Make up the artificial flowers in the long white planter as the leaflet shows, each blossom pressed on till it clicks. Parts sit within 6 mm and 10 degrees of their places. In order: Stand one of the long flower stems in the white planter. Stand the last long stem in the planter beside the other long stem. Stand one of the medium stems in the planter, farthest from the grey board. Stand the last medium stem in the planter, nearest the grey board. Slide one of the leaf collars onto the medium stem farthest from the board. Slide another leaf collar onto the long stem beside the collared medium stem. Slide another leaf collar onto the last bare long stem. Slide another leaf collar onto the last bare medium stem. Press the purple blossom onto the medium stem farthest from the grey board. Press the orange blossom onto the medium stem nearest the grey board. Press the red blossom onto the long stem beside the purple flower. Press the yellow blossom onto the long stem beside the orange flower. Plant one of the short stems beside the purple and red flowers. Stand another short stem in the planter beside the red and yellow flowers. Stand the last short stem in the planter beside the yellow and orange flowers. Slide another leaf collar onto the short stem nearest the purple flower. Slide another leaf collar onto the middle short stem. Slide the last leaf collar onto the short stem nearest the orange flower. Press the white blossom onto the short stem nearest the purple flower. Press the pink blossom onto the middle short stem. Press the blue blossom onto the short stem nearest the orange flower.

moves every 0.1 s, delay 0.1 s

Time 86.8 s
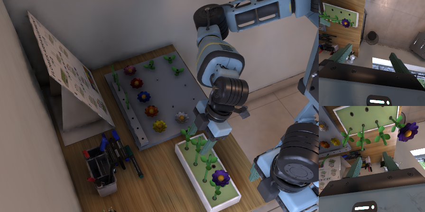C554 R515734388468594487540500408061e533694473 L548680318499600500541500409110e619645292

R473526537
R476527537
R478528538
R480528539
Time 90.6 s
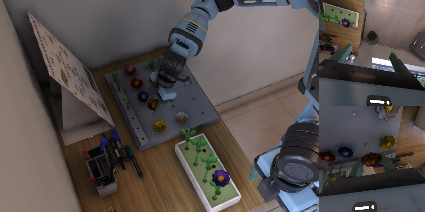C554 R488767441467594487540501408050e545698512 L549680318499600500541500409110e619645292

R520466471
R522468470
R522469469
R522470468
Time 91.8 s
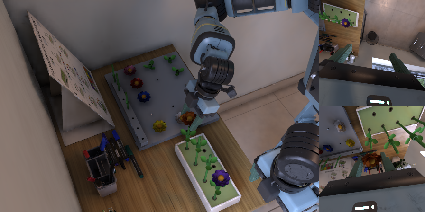C554 R514738406468594487540501408050e535695489 L548681318500600500541500409110e619645292

hold
hold
R499507500500501500500
R499513500
R500516500
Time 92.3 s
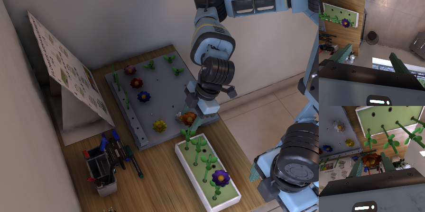C554 R514740406468594487539501408050e536696489 L549680318499600500541500409110e619645292

R500516500
R500514500
R500512500
R500511500
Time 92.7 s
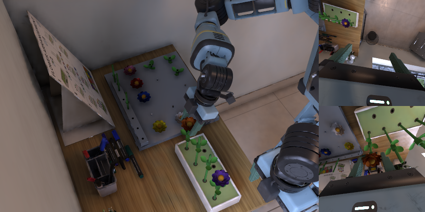C554 R514746406468594487539501408050e537699489 L548681318499600500541500409110e619645292

R501514501
R501515502
R501513502
R500507502
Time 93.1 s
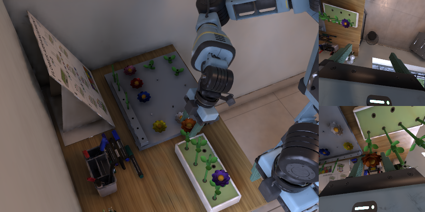C554 R514746405466593486539501408050e537699489 L549681318499600500541500409110e619645292

R500501502e498496501
R500500501
R500500501
hold
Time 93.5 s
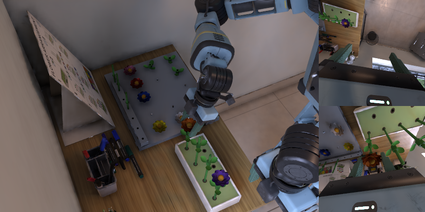C554 R513746406468594487539500408050e536698490 L548681318500600500541500409110e619645292

hold
R500500500500500500511
hold
R500500500
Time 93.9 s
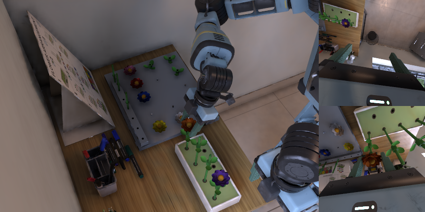C554 R514746406467594487539500408061e537698490 L548680318499600500541500409110e619645292

hold
R501498500
R503488502
R505477505
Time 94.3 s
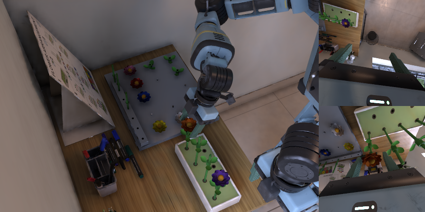C554 R514744406467594487539500408061e536697490 L548680318499600500541500409110e619645292

R502473516
R495477529
R486489541
R479501547
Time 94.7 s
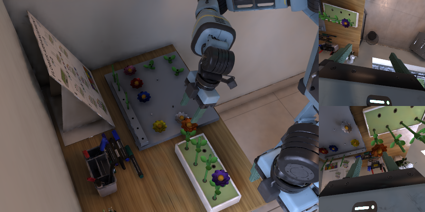C554 R512735418467594487539500408061e538692501 L549680318499600500541501409110e619645292

R475512546
R474521543e516494535
R473528540e515496528
R473531538
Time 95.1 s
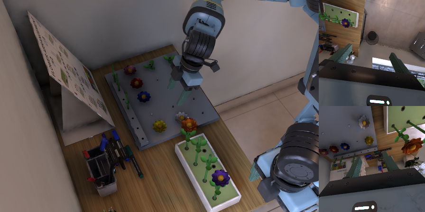C554 R501743437468594487539500408061e545690517 L549681318499600500541500409110e619645292

R473532537
R473531537
R473529539
R473527540500500500500
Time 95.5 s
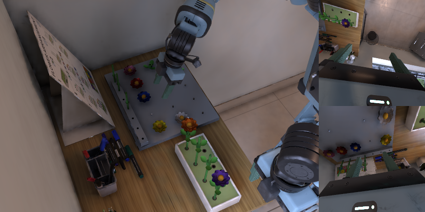C554 R490756454468594487539500408061e550691523 L548680318499600500541500409110e619645292

R473526541
R473527540
R472529540
R473529537e498506495
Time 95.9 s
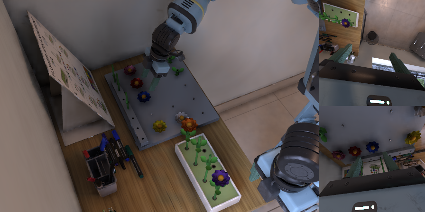C554 R478768472468594487539500408061e552693525 L549680318499600500541500409110e619645292

R479525530
R484517522
R492509512
R498503503
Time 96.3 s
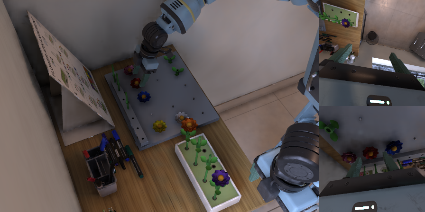C554 R471776482468594487539500408061e551695523 L548680318499600500541500409110e619645292

R500501500
hold
R500502500501500500503
R498510498
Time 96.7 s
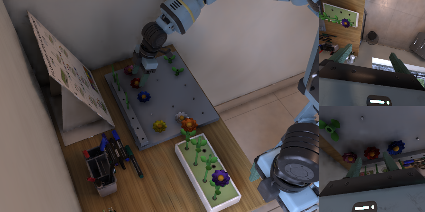C554 R471777482468594487539501408064e551696522 L548680318499600500541500409110e619645292

R495519497
R494522497
R495518498
R498509499
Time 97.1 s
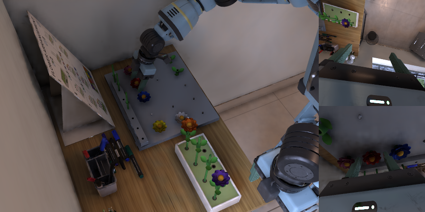C554 R469785481468594487539501408064e549701517 L548681318500600500541500409110e619645292

hold
R500500500
hold
R500501500500500500474
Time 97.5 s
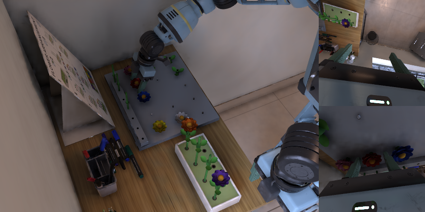C554 R469786481468594487539501408064e549701516 L549680318499600500541500409110e619645292

R500500500
hold
hold
R500498500
R500491500
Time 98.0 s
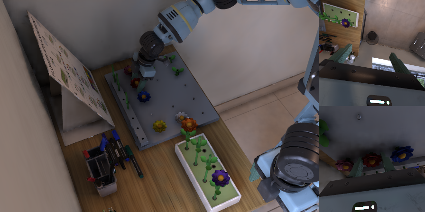C554 R469786481468594487539501408050e549701517 L549681318499600500541500409110e619645292

R500482498
R505469491
R511460482
R516460472
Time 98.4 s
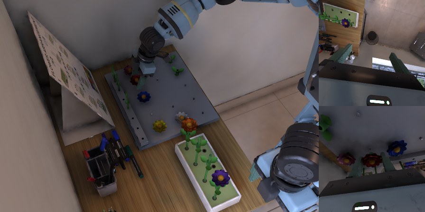C554 R470775479468594487539501408050e550695521 L548681318500600500541500409110e619645292

R519467464e497487503
R521472459
R522474458
R522475457
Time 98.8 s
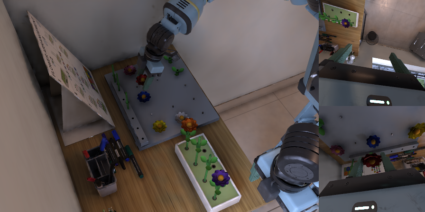C554 R478761463468594488539501408050e549691521 L548681318500600500541500409110e619645292

R522476457
R522476457
R523476457e488498481
R523476457e487497478
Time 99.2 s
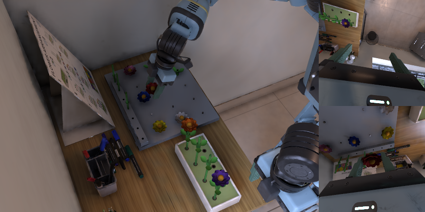C554 R488750444468594488539501408050e544691515 L548681318500600500541500409110e619645292

R523477457
R523479457500499499500
R523478457
R524480457
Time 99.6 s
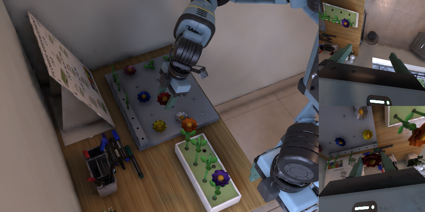C554 R498740424468594487540501408050e538691503 L548681318500600500541500409110e619645292

R526482456
R527484456e489498460
R527485456e490496458
R528489456e493498456
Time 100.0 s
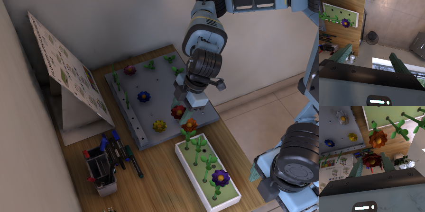C554 R509732405468594487540501408050e533691485 L548681318500600500541500409110e619645292

R529492456
R529493456
R529495457
R524496464
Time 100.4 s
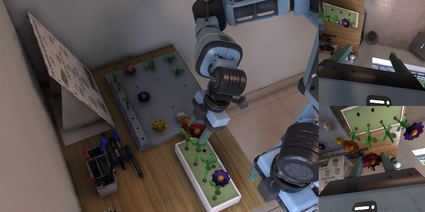C554 R521729385469594487540501408050e533691465 L548680318500600500541500409110e619645292

R518497474
R510499487
R503500496
hold
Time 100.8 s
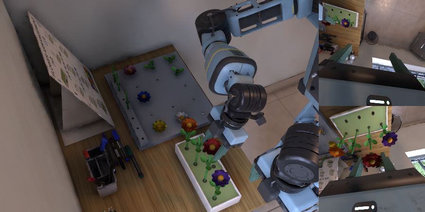C554 R528728376468594487540501408050e534692457 L549681318499600500541500409110e619645292

hold
R500506501
R500512501
R500515501e501504503
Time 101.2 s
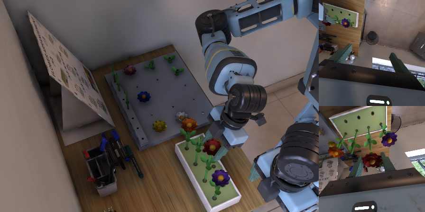C554 R528730376469594487540501408050e534693458 L549681318499600500541500409110e619645292

R500514500
R500513500
R501513500
R500512500
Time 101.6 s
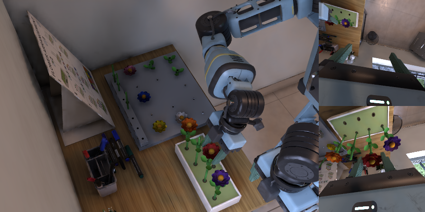C554 R528736376468594487540501408050e535695458 L548681318499600500541500409110e619645292

R500513501500500500500
R501513501
hold
R500506501
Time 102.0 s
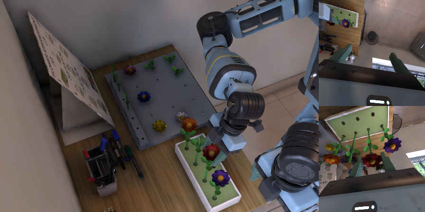C554 R528736375467593486540500408050e535695458 L549681319499600500541500409110e619645292

R499500501
R499499501
hold
hold
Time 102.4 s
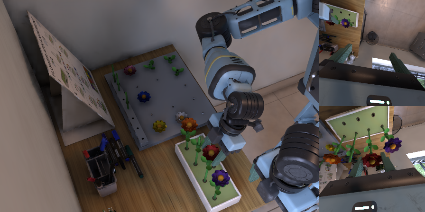C554 R527736376468594486540500408050e535695459 L548681318500600500541500409110e619645292

hold
hold
hold
R500500500500500500511
hold
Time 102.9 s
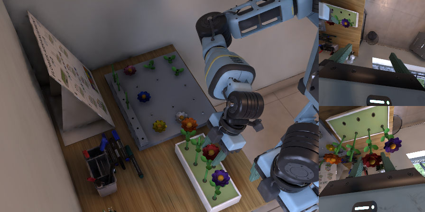C554 R528736376468594486540500408050e535695459 L548680318499600500541500409110e619645292

hold
hold
R502494501
R505482502
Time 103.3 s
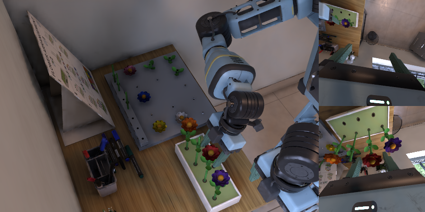C554 R528736376468594486540500408061e535695459 L548680318499600500541500409110e619645292

R503473508
R495473518
R483482528e493488526
R472493534e494491536
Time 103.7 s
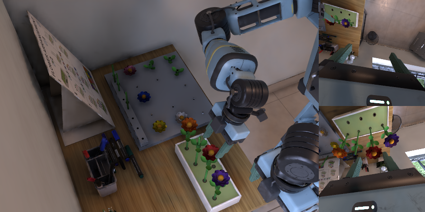C554 R527725381468594486540500408061e533690465 L549680318499600500541501409110e619645292

R465504536
R463514533
R464522529
R465528526
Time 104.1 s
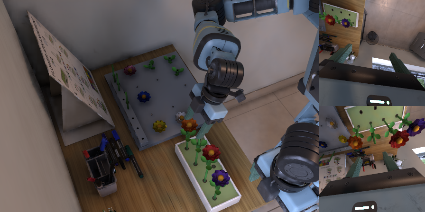C554 R512728396468594486540500408061e533691481 L548680318499600500541500409110e619645292

R467532526
R470534528
R474534530e507507524
R478535532e508506524
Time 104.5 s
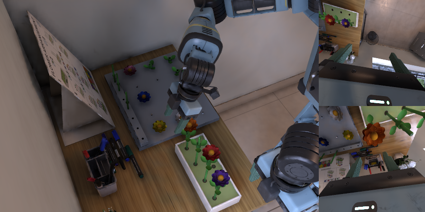C554 R498742409468594487540500408061e536695492 L548681318499600500541500409110e619645292

R482537533e509508523
R488539532
R494542529
R499545524
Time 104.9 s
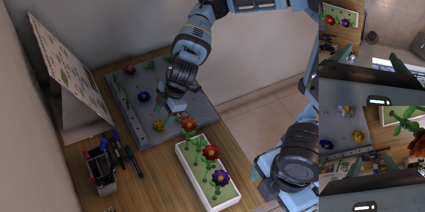C554 R492759423468594487540500408061e540699501 L548681318500600500541500409110e619645292

R502543519
R503534514
R502521509
hold
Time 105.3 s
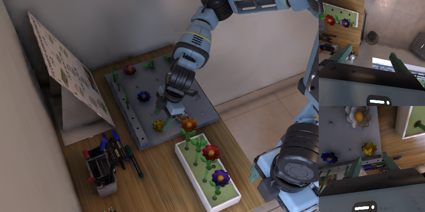C554 R492776431468594487540501408061e544704504 L548680318499600500541500409110e619645292

hold
hold
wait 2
R500500499
hold
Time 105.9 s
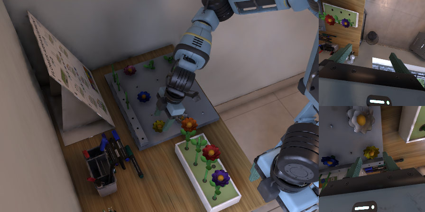C554 R492776431468594487540501408061e544705504 L548681318499600500541500409110e619645292

hold
hold
R497510499501501500503
R495521498
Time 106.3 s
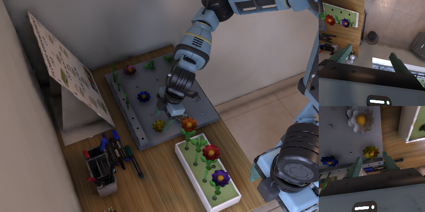C554 R492778431468594487539501408062e544705503 L549680318499600500541500409110e619645292

R495523498500500500500e500507490
R496517498
R498509499
hold
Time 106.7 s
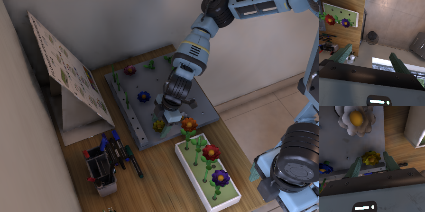C554 R490786430468594487539501408064e544708499 L548681318499600500541500409110e619645292

hold
hold
R500500500500500500474
hold
hold
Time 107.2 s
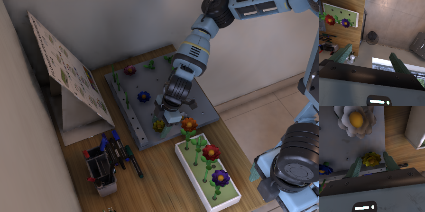C554 R490786430468594487539501408051e544708500 L548681318499600500541500409110e619645292

hold
R500499500
R500491500
R500481499500501500500
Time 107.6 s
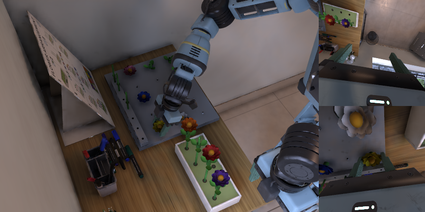C554 R490784430468594487539501408050e544707500 L548681318500600500541500409110e619645292

R500468497500504500500
R501458494500507500500
R502453491500509500500
R504454487500510500500e490484493
